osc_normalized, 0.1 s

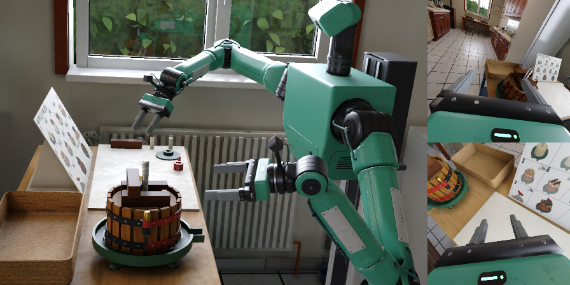R 592 -278 212, 56 43 -71, 61 -79 0, 52. L 539 416 313, 88 -42 -20, -41 -91 13, 110. Base. Camera 889 1539 801, -27 -91 -32, -96 26 7

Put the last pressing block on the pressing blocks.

[-0.033, -0.145, -0.027, 0.002, -0.001, -0.080, 0.05, 0.000, 0.000, 0.000, 0.000, 0.000, 0.000, -1.00, 0.000, 0.000, 0.000]
